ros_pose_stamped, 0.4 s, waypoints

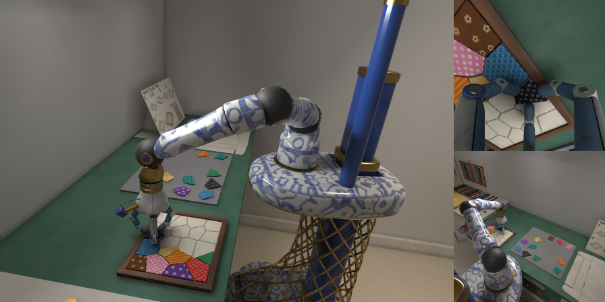R 539 247 16, -2 1 -100, 16 -99 -1, 32, tips 0 -25 132, 20 12 132, -21 12 133. Base. Camera 458 964 594, -14 -91 -40, -99 11 9
pose: {position: {x: 0.5391, y: 0.2469, z: 0.0161}, orientation: {x: -0.997, y: -0.080, z: 0.010, w: 0.006}}
gripper: {position: 0.0324}
thumb: {thumb_x: 0.0000, thumb_y: -0.0250, thumb_z: 0.1324}
index: {index_x: 0.0205, index_y: 0.0119, index_z: 0.1325}
middle: {middle_x: -0.0208, middle_y: 0.0118, middle_z: 0.1327}
base: {forward: 0.0000, left: 0.0000, turn_left: 0.000}

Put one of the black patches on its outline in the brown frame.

pose: {position: {x: 0.5391, y: 0.2469, z: 0.0181}, orientation: {x: -0.996, y: -0.088, z: 0.010, w: 0.007}}
gripper: {position: 0.0337}
thumb: {thumb_x: 0.0000, thumb_y: -0.0260, thumb_z: 0.1324}
index: {index_x: 0.0215, index_y: 0.0128, index_z: 0.1325}
middle: {middle_x: -0.0218, middle_y: 0.0128, middle_z: 0.1327}
base: {forward: 0.0002, left: 0.0001, turn_left: 0.000}
